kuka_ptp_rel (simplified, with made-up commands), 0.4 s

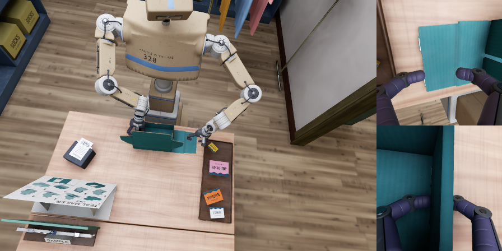R joints 69 -2 -123 83 -64 -49 -95, 396 -119 6, 52 -13 -84, 4 -98 18, 5, tips 0 -18 128, 0 3 130. L joints 68 48 -95 95 -55 -7 -135, 374 258 56, 6 -29 -96, 4 -96 29, 44, tips 0 32 132, 0 -28 130. Torso joints 641. Base. Camera 878 110 1303, -43 7 -90, -11 99 13

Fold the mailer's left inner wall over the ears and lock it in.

R: PTP_REL {A1 1.82, A2 4.58, A3 -1.83, A4 5.40, A5 9.07, A6 -0.69, A7 -2.72}
R: GRIP(0.0)
L: PTP_REL {A1 -4.76, A2 0.85, A3 -0.16, A4 -4.82, A5 6.97, A6 3.58, A7 -5.97}
L: GRIP(45.1)
L: SET_thumb({thumb_x 0.0, thumb_y -2.3, thumb_z -1.7})
